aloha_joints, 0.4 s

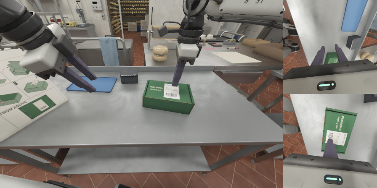R joints 121 11 -107 68 -60 91 -37, 520 -52 973, 4 0 -100, 100 1 4, 0. L joints 124 71 -85 127 106 -94 -9, 391 257 1015, 40 -12 -91, 86 38 33, 44. Torso joints 235. Base. Head 13 41. Camera 152 18 1212, 73 16 -66, 22 -98 0
[2.165, 1.231, -1.476, 2.217, 1.841, -1.641, -0.163, 0.34, 2.104, 0.194, -1.869, 1.194, -1.051, 1.583, -0.651, 0.00, 0.235, 0.000, 0.000, 0.000, 0.219, 0.721]

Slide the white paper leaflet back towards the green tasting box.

[2.156, 1.241, -1.489, 2.235, 1.827, -1.625, -0.161, 0.34, 2.095, 0.198, -1.879, 1.212, -1.056, 1.563, -0.645, 0.00, 0.275, 0.000, 0.000, 0.000, 0.219, 0.721]
